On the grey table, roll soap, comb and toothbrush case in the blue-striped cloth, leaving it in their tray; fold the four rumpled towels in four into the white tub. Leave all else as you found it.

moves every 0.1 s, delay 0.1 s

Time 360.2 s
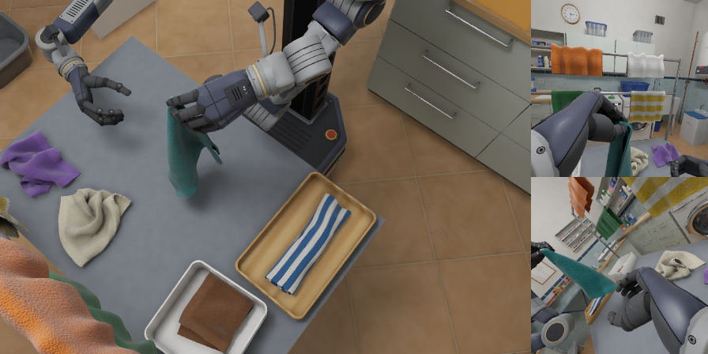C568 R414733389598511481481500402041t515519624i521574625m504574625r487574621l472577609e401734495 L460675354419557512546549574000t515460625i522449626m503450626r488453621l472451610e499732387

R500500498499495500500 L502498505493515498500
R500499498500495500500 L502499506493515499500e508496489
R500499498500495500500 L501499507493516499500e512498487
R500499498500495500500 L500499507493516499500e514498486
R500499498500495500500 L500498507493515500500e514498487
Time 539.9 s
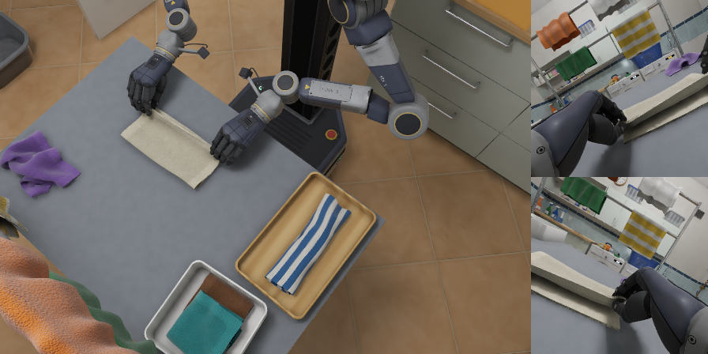C568 R421768405479577440452438438006t515537623i521558626m503558626r486563623l471565610e421743528 L468768374447577465549561562005t514462623i522442626m503442625r487440623l470435611e583741386

R500498499t500488500i500511499m501511499r501507499l501506499 L499498500t500513501i499488499m501489500r501492499l502494499
R500498499 L500498500t500503500i500496500r500496499
R500497499t500501500m500502500 L500498499i500501500l500499499
R499497499i500499500l500501500 L500498499t500498500
L500498499i500501500
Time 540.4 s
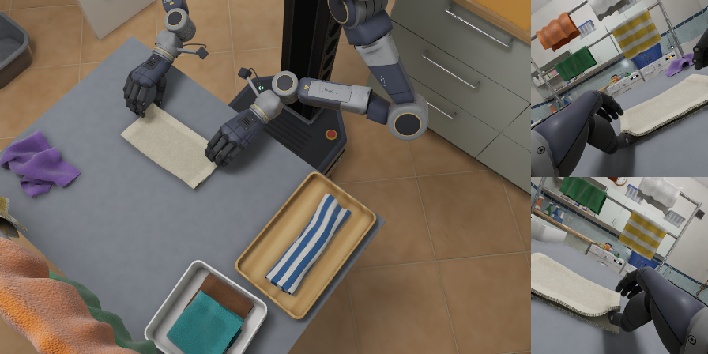C568 R420767404479577440452438438037t515521624i521573625m504573625r487573622l472574609e420743527 L467767374447577465549561562037t515480624i521427625m504427626r488428622l473425609e583741386

R500499500
L500499501
hold
hold
R498499505 L504500500
R495499509 L508499499
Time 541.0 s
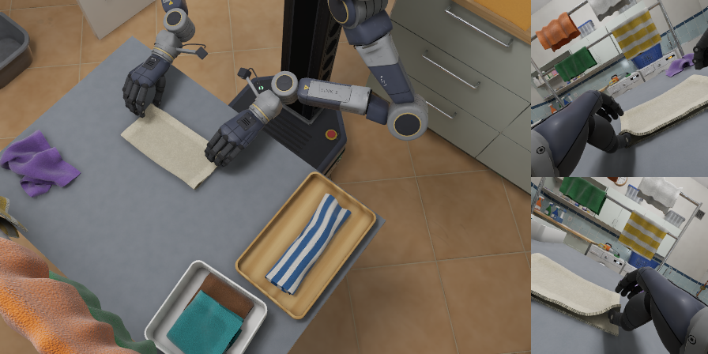C568 R420766404479577440452438438036t515522624i521572625m504573625r487573622l472575609e420743527 L467767374447577465549561562036t515479625i521428625m504427626r488427622l472425609e583741386

R494499511 L510498499
R494499511 L510498499
R494498511 L510499498
R493497511501500500500 L509498497501500501500
R493495509502500499500 L510495495502501501500
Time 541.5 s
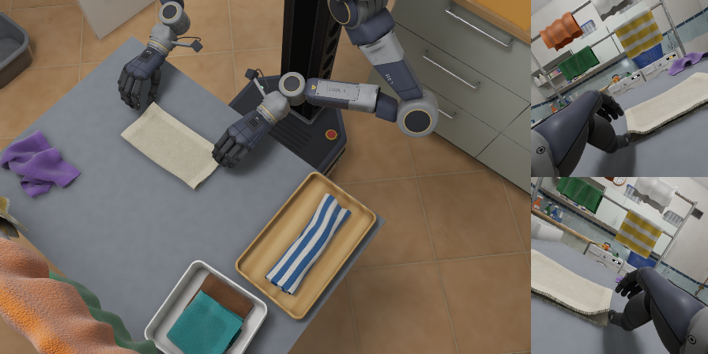C568 R416766410479577440452438438036t515522624i521572625m504573625r487573622l472575609e420739533 L472766373447577465549561562036t515479625i521428625m504427626r488427622l472425609e588738386

R492491507503501498500 L510492492504502501500
R491487505505501498500 L511490488505503501500
R491485504506501497500 L510488486506504502500
R492485503506501497500 L510488486507504502500
R493487502506501498500 L509489488507504502500
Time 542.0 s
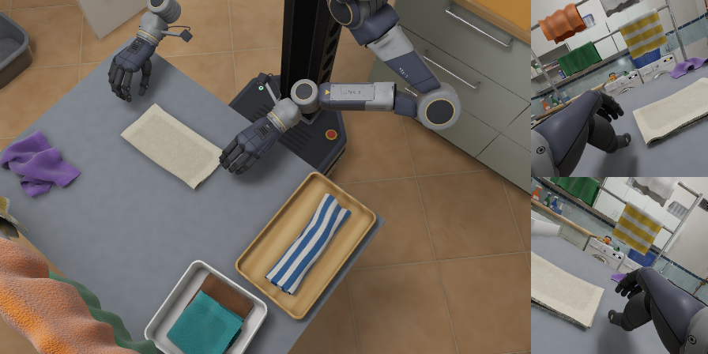C568 R411760413482583447448446434036t515522624i521572625m504573625r487573622l472575609e412730533 L477762367443579475550557565036t515479625i521428625m504427626r488427622l472425609e596727385

R496491501 L506493493
R499496501501500500500
hold
hold
R505500491503500498500t500503500i500497500m500497500r500496500l500496500e486495482 L501497495504501501500t500504500i500496500m500497500r500496500l500496500
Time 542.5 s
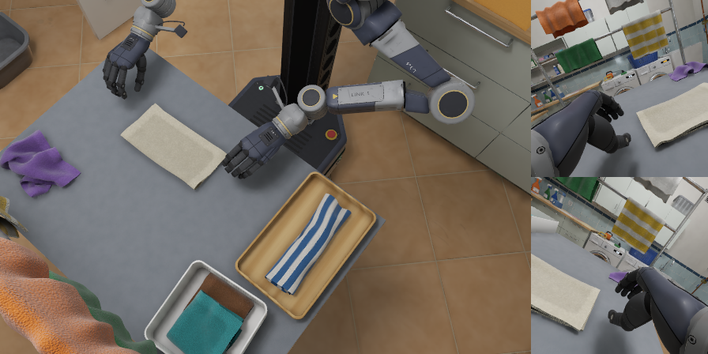C568 R410757413483585451447450431036t515522624i521572625m504573625r487573622l472575609e406723531 L479759364442579480551554566036t515479625i521428625m504427626r488427622l472425609e600720384

R510499481506500496500t500504500m500496500r500495500 L502494490509501502500t500510500i500490500m500491500r500490500l500493500
R513499473508499495500i500496500m500496500r500495500l500495500 L502493485513502503500t500509500
R515499470509499494500t499503500i500497500m500496500r500495500l500495500 L502492483515502504500l500496500
R517498469509499494500t499503500i500496500m500496500r500497500e481490443 L503490483516502504500l500497500
R517498469510499494500t500503500 L503490484516502504500
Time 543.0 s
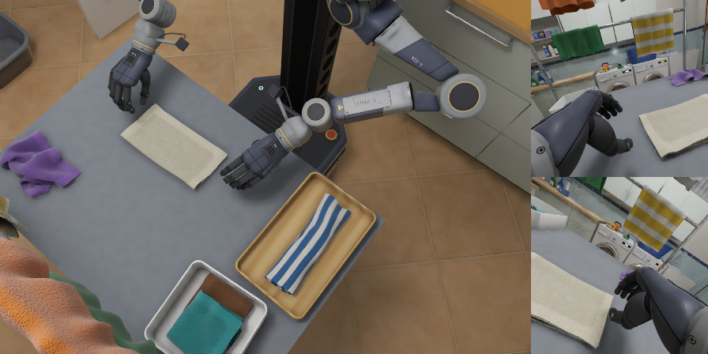C568 R416758401491592462444464425026t515526624i521567625m504567625r488566622l472568609e396720512 L479756358437578499551542575054t515488625i521418625m504418626r487418622l472418609e601711381

R516498469510499494500t501506499i500497500 L503490483515502505500
R517498469509499494500t500501500i500499500 L503491483515502505500
R517499469509499494500t501508498i500496499m500498499e500488450 L502491483515502504500
R516500469509499494500t500498500i500501500m500501500 L502491484515502504500
R516500470509499495500t500506499i500497500m500498500 L501493485515503505500
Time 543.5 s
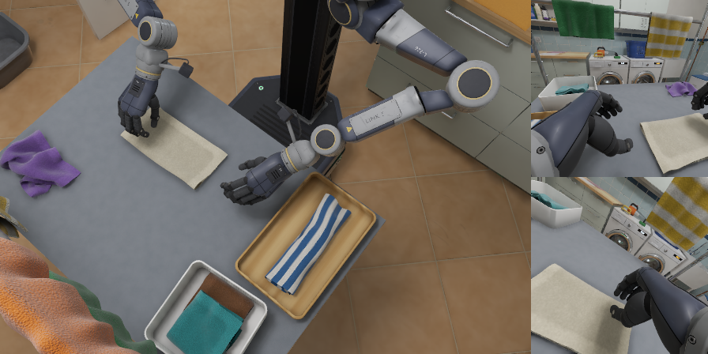C568 R426757384503598480443485419016t516533623i521563624m504564624r488566622l472567609e393714483 L480751349432569523552523583055t515488625i521418625m504418626r488418622l472416609e600696376

R518502472510500495500t501512496i500494498m500497499 L500494485514505506500
R519504473510500495500t501515496i500492498m500496499 L499496487513506506500
R518506474509500495500t499492502i500504501m500502501e516493461 L498497488513507506500e487502489
R518507476509501495500 L497497489512508507500
R518508478509501496500 L496498490511509508500
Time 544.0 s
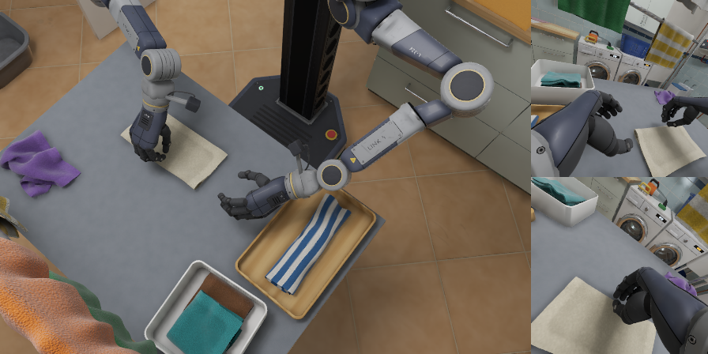C568 R436760369513599499443507418010t516537622i521561624m504563625r488566622l472567609e399711459 L480748342429552547559507580055t515488625i521418625m504418626r488418622l472416609e595691372

R518508478509501496500 L496498491511509508500
R518508478509501496500 L496498491511508507500
R516507480508501496500 L496499492510507506500
R513506484507501497500 L497499494508506505500
R507503492 L498499498505504503500
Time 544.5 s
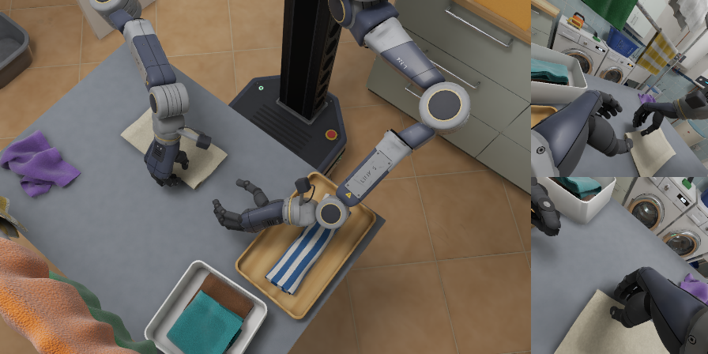C568 R446765358521596516443526422021t515529624i521565625m504565625r488566622l472567609e412710442 L478747337432531567570501571055t515488625i521418625m504418626r488418622l472416609e586697365

hold
hold
R500499502
hold
L500499500
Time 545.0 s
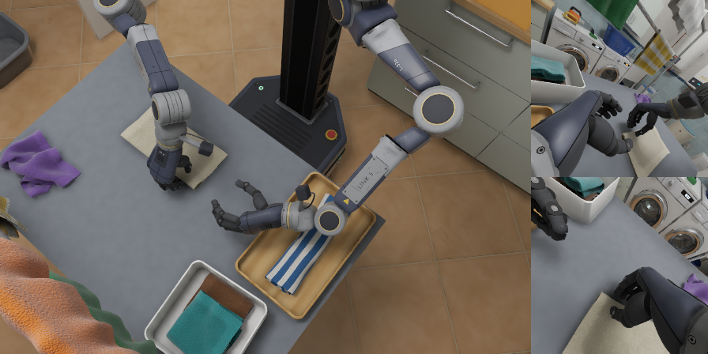C568 R447765356521596518442527423021t515529624i521565625m504565625r488566622l472567609e415709439 L478746337433528569572500570055t515488625i521418625m504418626r488418622l472416609e583699364

Le497498498
Re500496499 Le493489494
Le487482492
Le486480492
Re501501499 Le484481493
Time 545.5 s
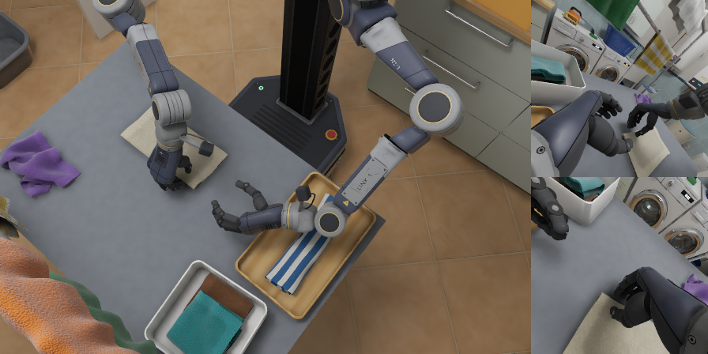C568 R447765356521596518442527423021t515529624i521565625m504565625r488566622l472567609e415708439 L478746337433528569572500570055t515488625i521418625m504418626r488418622l472416609e581694363

L501500502500499500500e487482495
L503498503497495497500e502484502
L507496503494490493500
L509496504493488491500
L509496505493488491500
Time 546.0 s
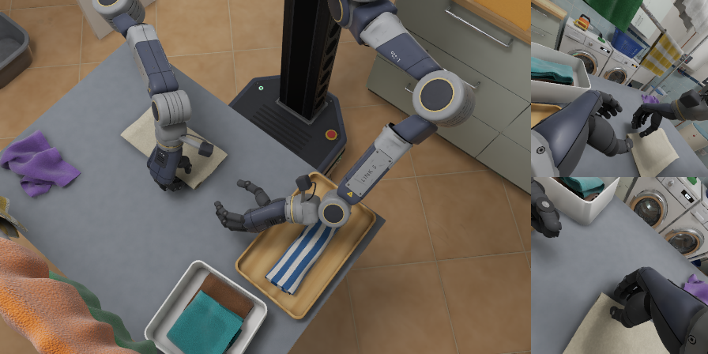C568 R447765356521596518442527423021t515529624i521565625m504565625r488566622l472567609e415708438 L480746337429536560564499577055t515488625i521418625m504418626r488418622l472416609e580684363

L508497505493488491500
L508497504493488491500
L507497504493488491500
L507497504493488491500
L508497505493488491500
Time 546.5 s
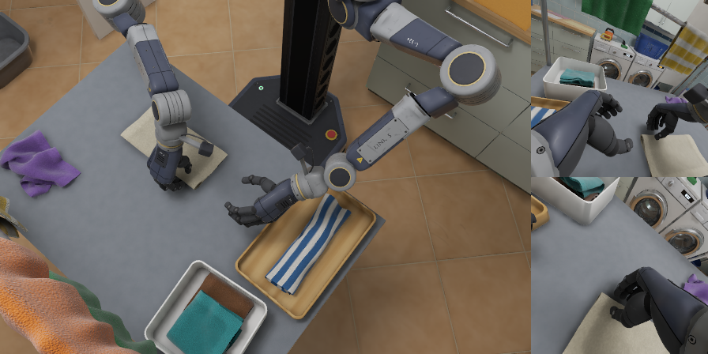C568 R447765356521596518442527423021t515529624i521565625m504565625r488566622l472567609e415708438 L484746338425555537545500589055t515488625i521418625m504418626r488418622l472416609e591677371

L508497505493489491500
L507497505493489491500
L506498504493488491500
L507498504493488490500
L507498504493489490500
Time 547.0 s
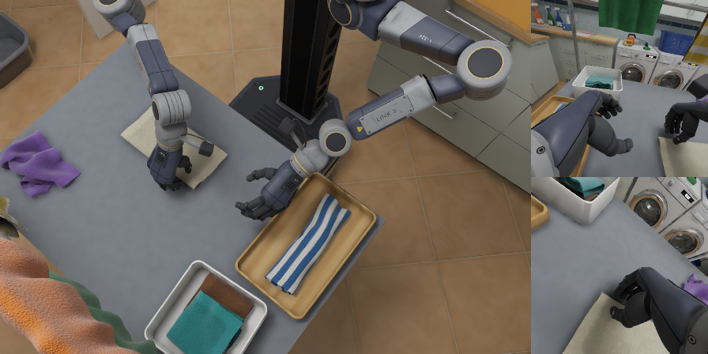C568 R447765356521596518442527423021t515529624i521565625m504565625r488566622l472567609e415708438 L488745339431571513525507597055t515488625i521418625m504418626r488418622l472416609e600683377

L506497504493489490500
L506497504492490490500
L505498504491492489500
L503499503492496489500
L500499501495504491500
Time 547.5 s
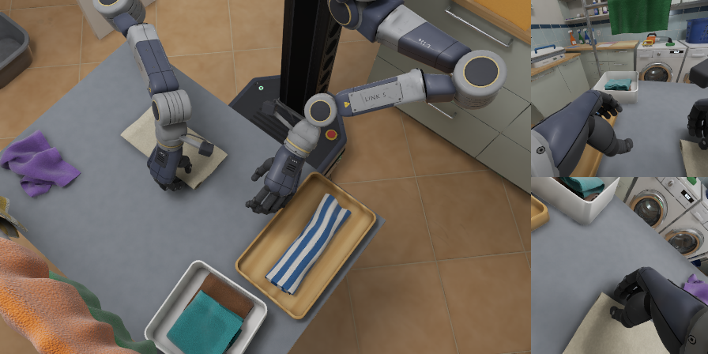C568 R447765356521596518442527423021t515529624i521565625m504565625r488566622l472567609e415708438 L492745339446583490510518598055t515488625i521418625m504418626r488418622l472416609e599688376

L497500500498511495500
L495500500501515499500
L494500499503516501500
L493499498504515502500
L495499499503511503500
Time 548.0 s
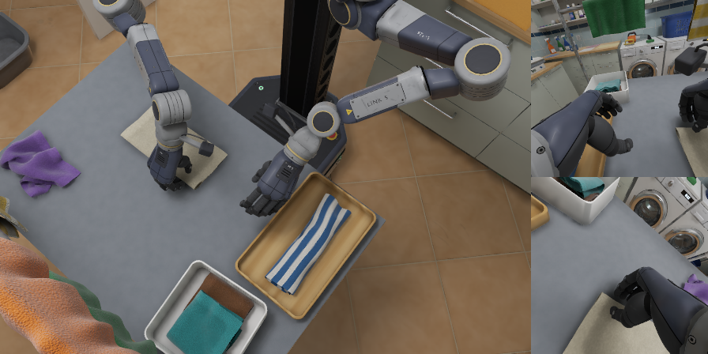C568 R447765356521596518442527423021t515529624i521565625m504565625r488566622l472567609e415708438 L490745339449586502533517593055t515488625i521418625m504418626r488418622l472416609e597679375

L497498500502505502500e499498500
Le506513501
Le507523501
Le509528502
Le509530503
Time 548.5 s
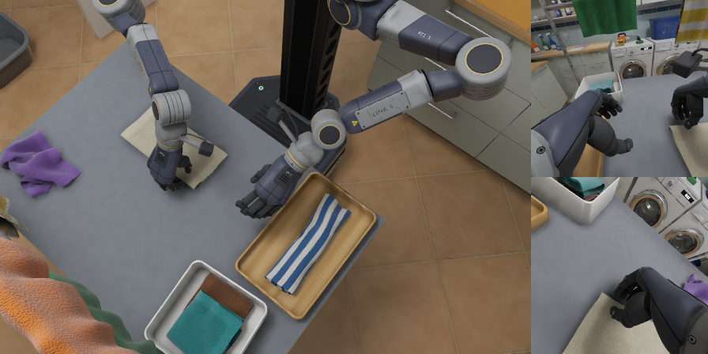C568 R447765356521596518442527423021t515529624i521565625m504565625r488566622l472567609e415708438 L489745339448585508539515591055t515488625i521418625m504418626r488418622l472416609e598680376

Le508532504
Le506536505
Le504539506
Le502540507
Le499541508
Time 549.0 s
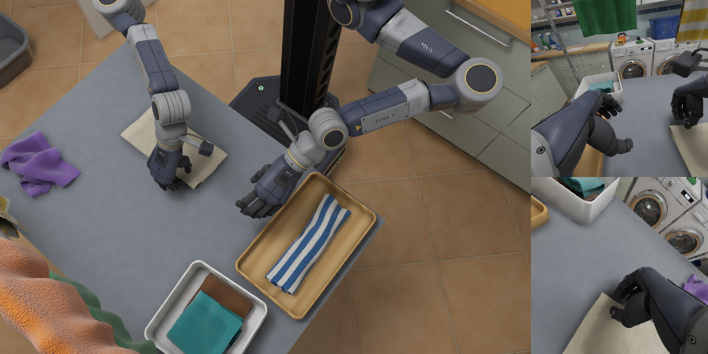C568 R447765356521596518442527423021t515529624i521565625m504565625r488566622l472567609e415708438 L489745339448585508539515591055t515488625i521418625m504418626r488418622l472416609e602698379

Le496542509
Le492542509
Le490542510
Le487541511
Le483540512
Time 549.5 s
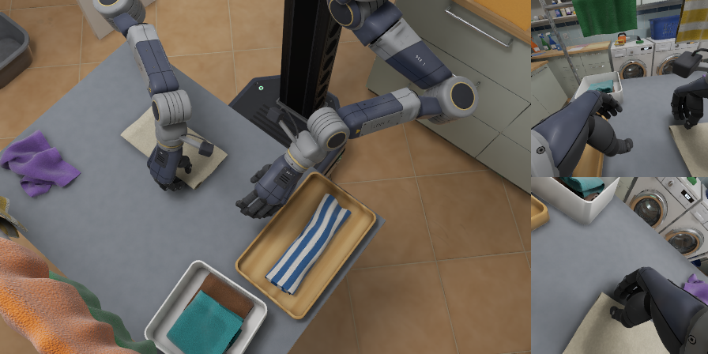C568 R447765356521596518442527423021t515529624i521565625m504565625r488566622l472567609e415708438 L489745339447585508539515591055t515488625i521418625m504418626r488418622l472416609e599721384

L498500501501503501500e485530509
L496501500504508503500e492511501
L494501499507511506500e497498495
L493500497508511508500
L493500498509510508500
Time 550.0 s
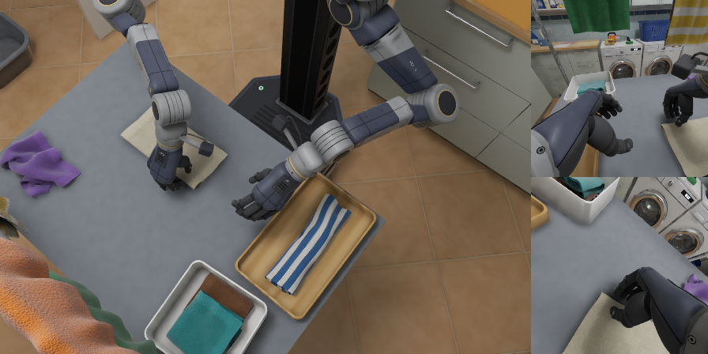C568 R447765356521596518442527423021t515529624i521565625m504565625r488566622l472567609e415708438 L487745338444580521549511587055t515488625i521418625m504418626r488418622l472416609e594732387

L493501498510509509500
L493501498511508510500
L493501499511507510500
L494502499511506510500
L494502499512505510500
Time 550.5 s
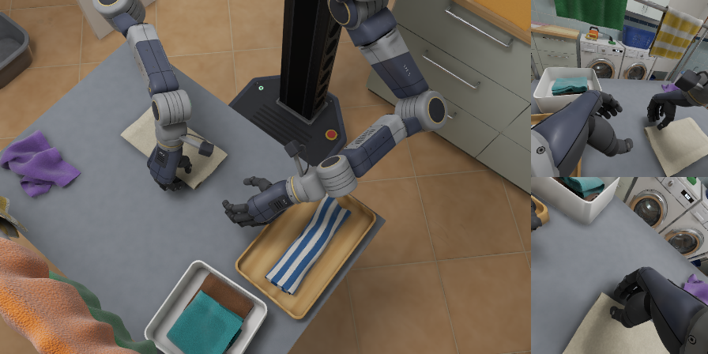C568 R447765356521596518442527423021t515529624i521565625m504565625r488566622l472567609e415708438 L483746338436563545561505579055t515488625i521418625m504418626r488418622l472416609e589736385

L494502499512505510500
L494502499512505510500e486508496
L494502499512505510500e486506496
L494502499512504510500e484507496
L495502500509504508500e486506497
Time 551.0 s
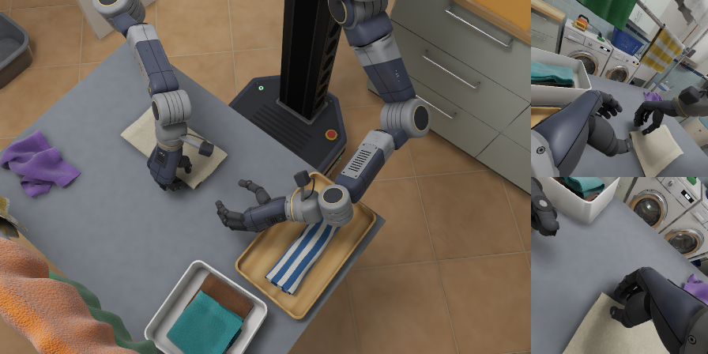C568 R447765356521596518442527423021t515529624i521565625m504565625r488566622l472567609e415708438 L479746337432537563568500574055t515488625i521418625m504418626r488418622l472416609e581741384

L497500501505502504500e493502497
hold
hold
hold
hold
hold
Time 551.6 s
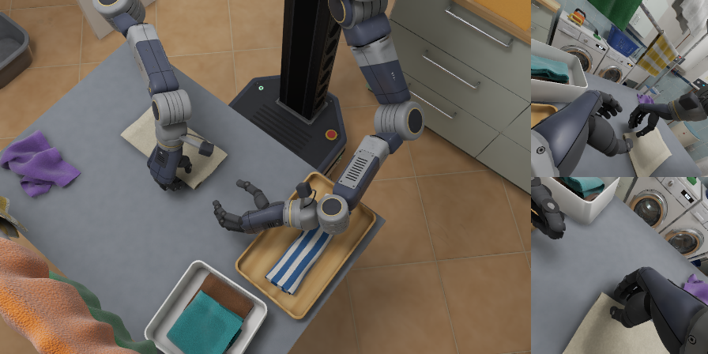C568 R447765356521596518442527423021t515529624i521565625m504565625r488566622l472567609e415708438 L478746337432529567570498572055t515488625i521418625m504418626r488418622l472416609e578743383

L499499502
hold
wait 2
R499504501
R499508500
R499510500
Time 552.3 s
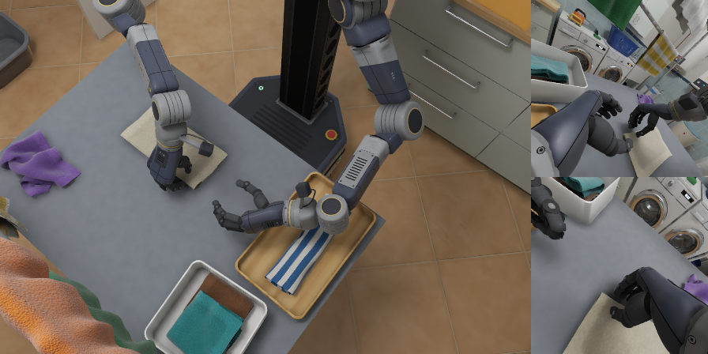C568 R447766356521596518442527423021t515529624i521565625m504565625r488566622l472567609e415709439 L478746337432529567570498572055t515488625i521418625m504418626r488418622l472416609e578743383

R499510500
R499509500
R499508501
R499505501
hold
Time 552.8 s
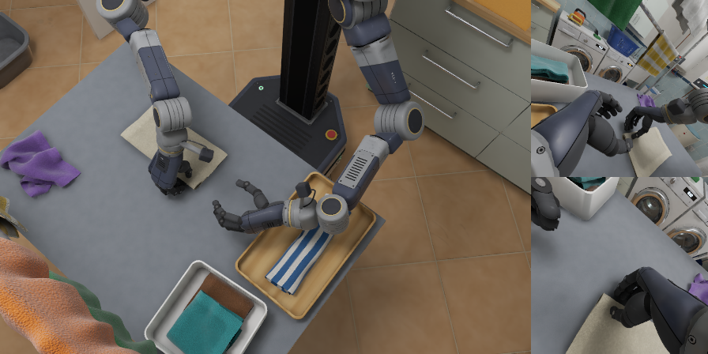C568 R447771355521596518442527423021t515529624i521565625m504565625r488566622l472567609e416712438 L478746337432529567570498572055t515488625i521418625m504418626r488418622l472416609e578743383

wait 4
R500499502
R499499502
R499499502
hold
hold
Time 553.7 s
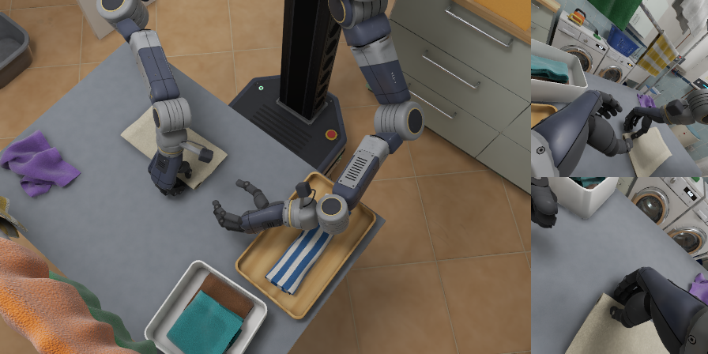C568 R446772356521596518442527423021t515529624i521565625m504565625r488566622l472567609e416712439 L478746337432529567570498572055t515488625i521418625m504418626r488418622l472416609e578743383

R501499502t500504500i500496500m500495500r500495500l500494500
R501499503
R501499503t500504500i500495500m500495500r500495500l500494500
R501500503t500503500i500495500m500495500r500495500l500494500
R501500503t500503500i500495500m500495500r500495500l500494500
R501499503t500503500i500495500m500495500r500495500l501494500
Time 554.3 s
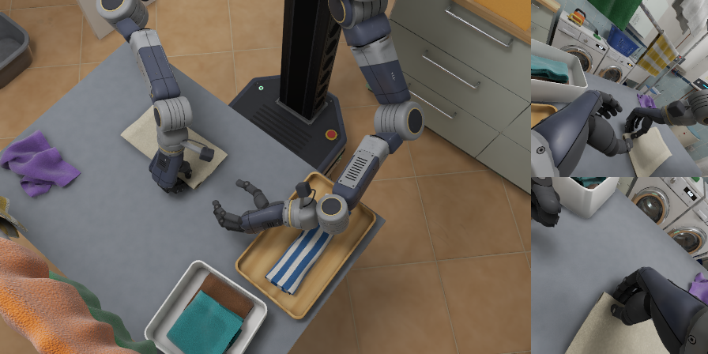C568 R447772356521596518442527423011t515534624i521559625m504559626r488559622l472559609e416712439 L478746337432529567570498572055t515488625i521418625m504418626r488418622l472416609e578743383

R501499503t500504500i500495500m500494500r500495500l501494500
Rt500504500i500495500m500495500r500495500l500494500
Rt500504500i500494499m500494499r500494500
Rt500506500i500493499m500494500r500494500
hold
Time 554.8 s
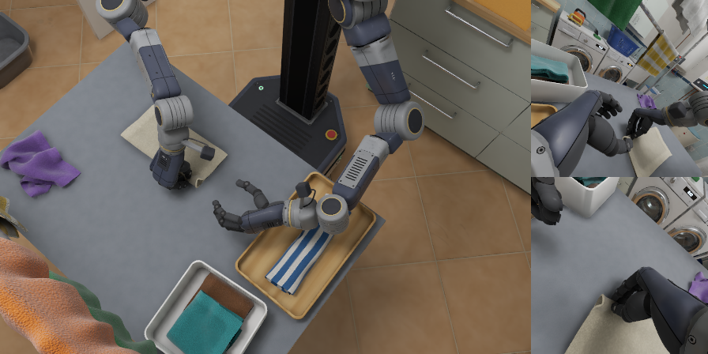C568 R447772357521596518442527423001t515536625i521553626m504551626r487551622l472550610e415712439 L478746337432529567570498572055t515488625i521418625m504418626r488418622l472416609e578743383

Rt501511497i499494498m500497498
Rt503526490i498487495m501492495
Rt505537482i497481491m501489493
Rt506539480i497478490m501487493
Rt505534482
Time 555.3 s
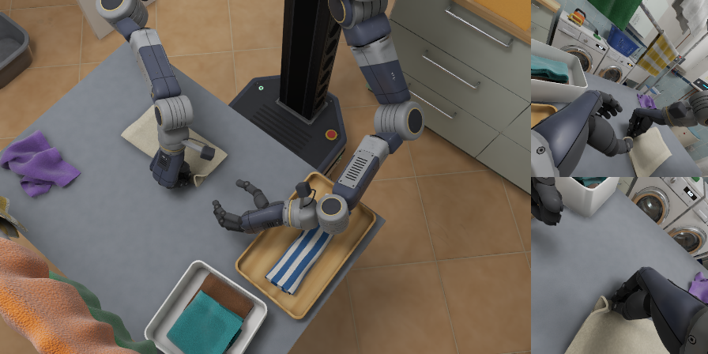C568 R447772357521596518442527423000t515542624i521547624m504550627r487547622l472549610e415712439 L478746337432529567570498572055t515488625i521418625m504418626r488418622l472416609e578743383

hold
hold
hold
R500495501
R500492501499500500500
R500490502498500500500
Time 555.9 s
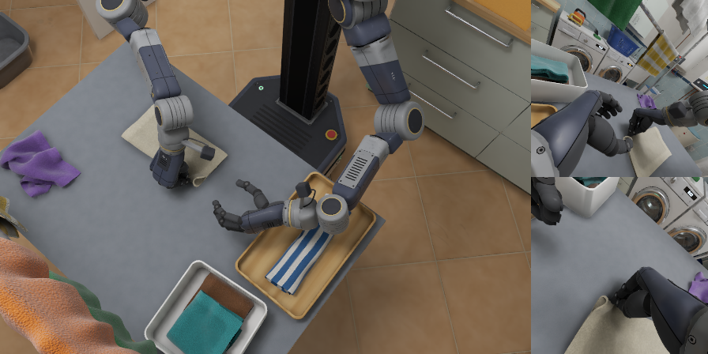C568 R447771357521596518442527423000t513549622i522546624m505548625r487547622l472549610e415712439 L478746337432529567570498572055t515488625i521418625m504418626r488418622l472416609e578743383

R500489502498500500500
R500489502498500501500
R500489502
R500489502498500500500
R500490502498500500500e497492500
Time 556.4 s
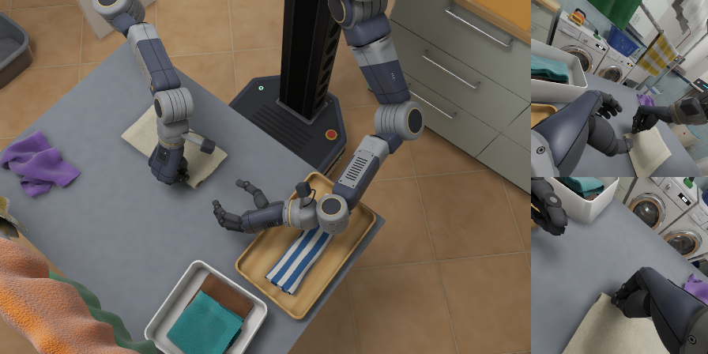C568 R447766357520597515442524422000t513549622i522546624m505548625r487547622l472549610e414710440 L478746337432529567570498572055t515488625i521418625m504418626r488418622l472416609e578743383

R500494502e499494499
Rt502494502i499504501m499502500r500504500l500503500
hold
Rt502496502
Rt503510495i500493497m500497498
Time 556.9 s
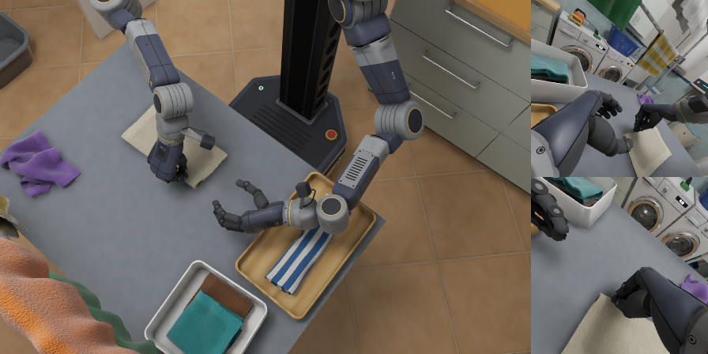C568 R447763357520597513442523422000t513548622i521549625m504549625r487550622l472551609e413708440 L478746337432529567570498572055t515488625i521418625m504418626r488418622l472416609e578743383

Rt502505497i500495498m500499499
Rt501497500i501500500m500501500
Rt500495501i500502501
Ri501502501m499501501
R500502501t500491502i501505502m499506502r500504500l500505500
R500505501500500501500t499481502i502515503m499514502r500514501l499512500
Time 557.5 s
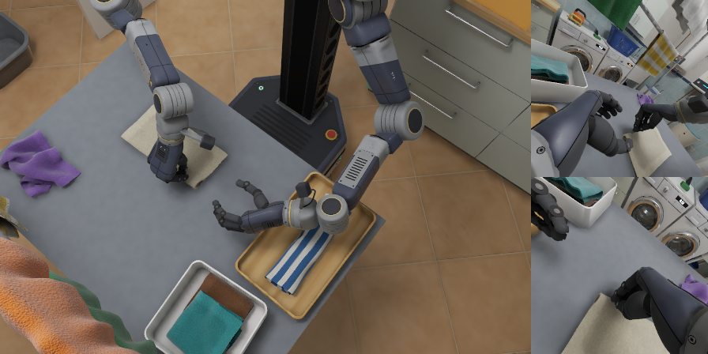C568 R448763357520597513442523422000t513548621i523549625m503550625r487551622l472552610e413708440 L478746337432529567570498572055t515488625i521418625m504418626r488418622l472416609e578743383

R500507502t499474502i501522502m499523503r500517500l500515500
R500507502t500480501i500517500m500513500l501515500
R500507502499500501500t501489500i499512499m501509499r500509499l501510500
R500507501t501497500i498505498l501506500
R500507501t501500500i498501499m501502499
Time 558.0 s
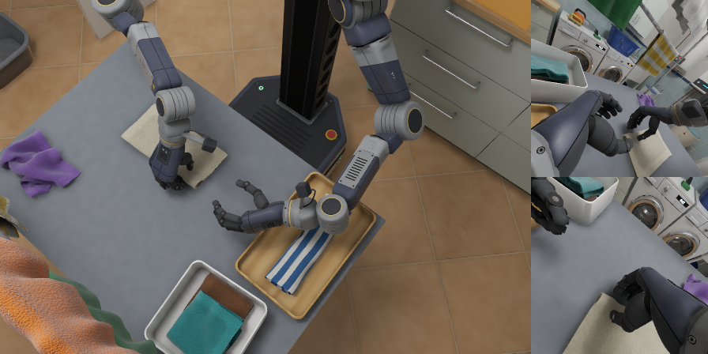C568 R448767357519597513442522422034t513521623i524571627m502570627r487569622l472571610e413710440 L478746337432529567570498572055t515488625i521418625m504418626r488418622l472416609e578743383

R500508501
R500508502500500501500
R500507502t501500501
Rt502501501i499499499m501500499
hold
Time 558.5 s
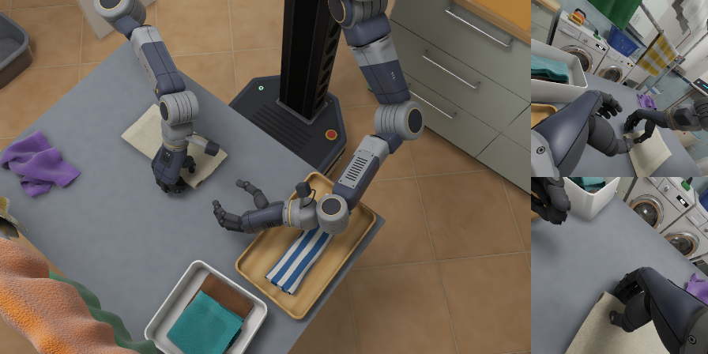C568 R448772357517598513442521422036t514521624i522572626m503572626r487572622l473574610e414712440 L478746337432529567570498572055t515488625i521418625m504418626r488418622l472416609e578743383

Rt501501500
hold
Rt500503500i500497500m500497500r500497500l500498500
R500500502t500504500i500495500m500496500r500495500l500497500
R501500502t500504500i500495500m500496500r500495500
R501500503t500504500i500495500m500496500r500495500l500496500
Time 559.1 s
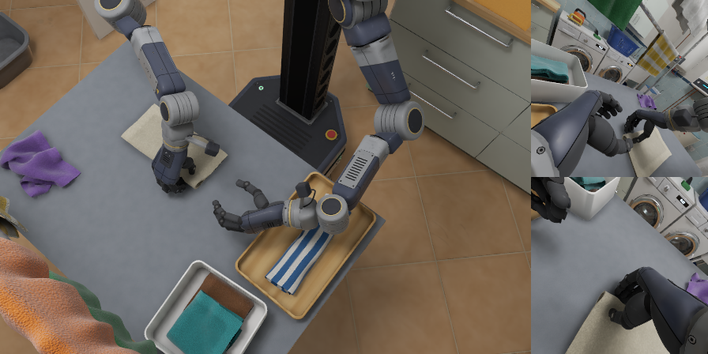C568 R448772357517598513442521422028t515525624i521567625m504568625r487568622l473572610e414713441 L478746337432529567570498572055t515488625i521418625m504418626r488418622l472416609e578743383

R501499503t500504500i500495500m500496500r500495500l500496500
R501499503t500504500i500495500m500496500r500495500l500495500
Rt500504500i500495500m500496500r500495500l500494500
R501500503t500504500i500495500m500496500r500495500l500494499
R501500503t499504500i500495500m500495500r500495500l500494499
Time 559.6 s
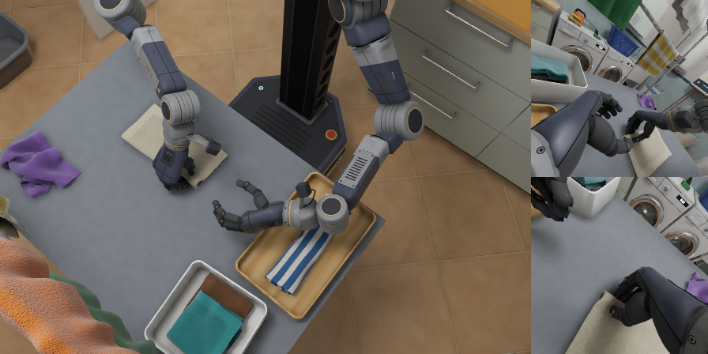C568 R448772358517598513442521422015t516531624i521560625m504562625r487560622l473564610e414713441 L478746337432529567570498572055t515488625i521418625m504418626r488418622l472416609e578743383

R501500503t499504500i500495500m500495500r500495500l500494500
R501500503t500504500i500494500m500495500r500495500
Rt500504500i500494500m500495500r500495500l500495500
Rt500505500i500493499m500495500r500495500l500494500
Rt500506500i500493498m500495500r500494500l500495500
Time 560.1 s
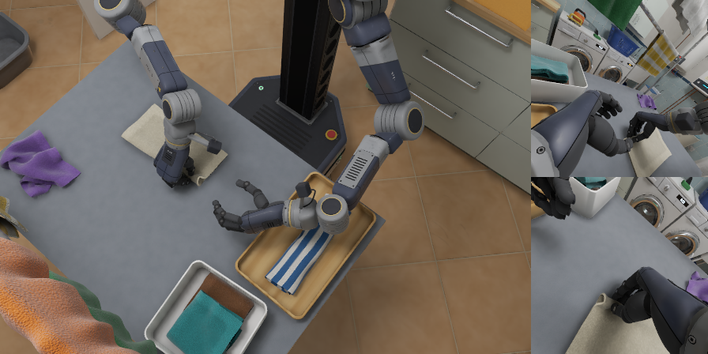C568 R449772359517598513442521422004t515535625i521554627m504555625r487553622l472556609e414713441 L478746337432529567570498572055t515488625i521418625m504418626r488418622l472416609e578743383

Rt500507499m500495500r500495500l500495500
Rt500503499i500496499m500495500l500496500
Rt501509497i499495498m500498499
Rt503523492i498488495m500495497
Rt504536484i497482492m501492495
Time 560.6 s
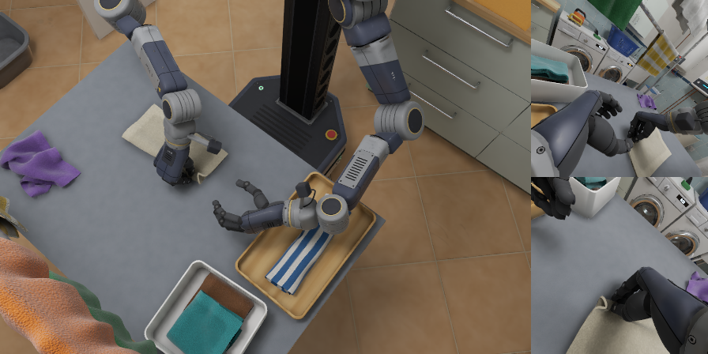C568 R449772359517598513442521422001t514536625i522552626m504551626r487548622l472549609e414713441 L478746337432529567570498572055t515488625i521418625m504418626r488418622l472416609e578743383

Rt506540480i497478490m501490494
hold
hold
Rt506539480m501489494
R500498501
R500493502
